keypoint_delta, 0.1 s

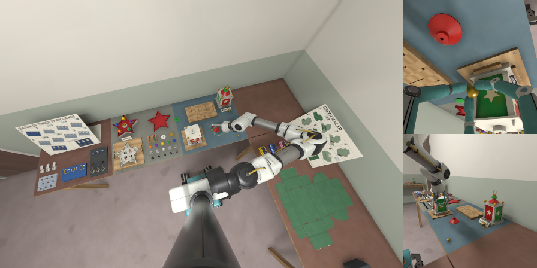R 85 998 429, -55 80 24, -63 -21 -74, 15, tips 0 -12 199, 13 6 199, -13 6 200. Base. Camera 1142, 0 93 36, 100 1 0

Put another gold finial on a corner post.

R464479519477497463492493493t500502499i491499497m508497498
